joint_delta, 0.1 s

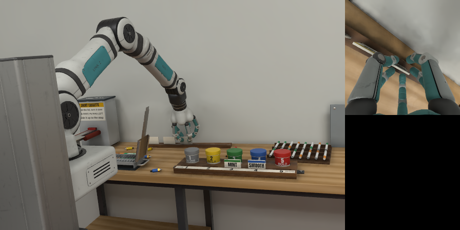R joints 7 51 75 6 32 94, 801 -70 50, 37 2 -93, -25 -96 -12, 38, tips 0 -27 147, 26 -8 146, 16 21 147, -16 22 146, -26 -9 146. Torso joints 683. Base. Camera -590 -599 427, 91 38 -18, 37 -92 -9

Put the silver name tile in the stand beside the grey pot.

R500506501502491498501t500500500i500500500m500500500r500500500l500500500 B500500500
